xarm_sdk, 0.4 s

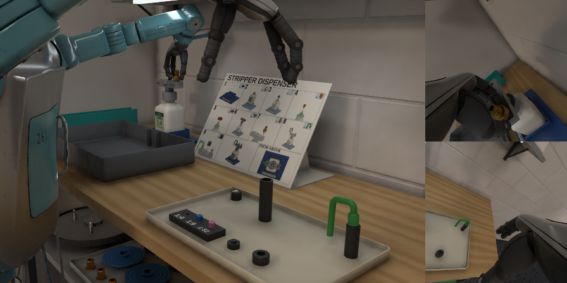R 502 -281 334, 0 0 -100, 100 0 0, 96, tips 15 -12 123, 21 106 124, 4 106 125. L 426 693 247, 0 0 -100, 59 -80 0, 35, tips 15 -21 124, 24 -71 125, 6 -72 125. Base. Camera 396 -870 381, 10 97 -23, 100 -10 1
right.set_servo_cartesian([501.9, -280.6, 333.8, -180.0, 0.1, 90.0])
right.set_gripper_position(850)
right.move_thumb(15.1, -11.9, 123.1)
right.move_index(21.2, 105.6, 124.3)
right.move_middle(4.1, 106.2, 125.3)
left.set_servo_cartesian([425.5, 692.8, 247.4, 179.8, -0.1, 36.4])
left.set_gripper_position(314)
left.move_thumb(15.0, -21.3, 124.3)
left.move_index(24.1, -71.4, 125.2)
left.move_middle(5.9, -72.1, 125.4)
base.move(0.0, 0.0, 0.0)

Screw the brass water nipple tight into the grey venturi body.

right.set_servo_cartesian([501.6, -280.8, 333.9, -180.0, 0.0, 90.0])
left.set_servo_cartesian([424.6, 691.3, 247.7, 179.9, 0.1, 48.7])
left.set_gripper_position(317)
left.move_thumb(14.9, -21.4, 124.3)
base.move(0.1, 0.0, 0.0)
